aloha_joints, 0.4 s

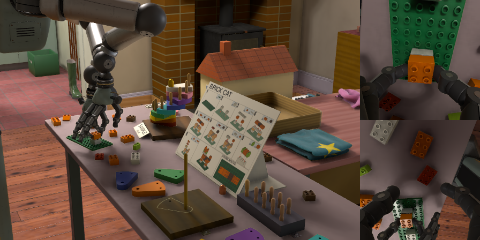R joints 81 35 -117 131 -69 -27 -14, 300 -151 131, -1 0 -100, -95 -30 1, 53, tips 0 -36 145, 23 102 129, 0 35 146, -23 102 129. L joints 67 11 -114 106 -67 -27 20, 300 9 49, -4 -2 -100, 96 29 -4, 25, tips 0 23 144, 23 -82 144, 0 -20 146, -23 -82 144. Torso joints 866. Base. Camera -237 -1872 757, 41 85 -32, 90 -44 -1
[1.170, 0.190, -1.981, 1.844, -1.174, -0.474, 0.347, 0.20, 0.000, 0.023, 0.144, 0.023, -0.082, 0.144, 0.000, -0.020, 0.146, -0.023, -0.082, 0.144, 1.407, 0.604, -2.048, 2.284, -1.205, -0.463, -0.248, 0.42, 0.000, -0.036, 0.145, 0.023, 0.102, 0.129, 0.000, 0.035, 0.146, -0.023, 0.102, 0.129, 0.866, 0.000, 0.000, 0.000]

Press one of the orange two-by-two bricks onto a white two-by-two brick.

[1.154, 0.198, -1.989, 1.817, -1.142, -0.477, 0.306, 0.08, 0.000, -0.003, 0.133, 0.023, -0.082, 0.144, 0.000, 0.016, 0.127, -0.023, -0.082, 0.144, 1.408, 0.605, -2.047, 2.283, -1.205, -0.461, -0.250, 0.42, 0.000, -0.037, 0.145, 0.023, 0.102, 0.129, 0.000, 0.035, 0.146, -0.023, 0.102, 0.129, 0.866, 0.000, 0.000, 0.000]
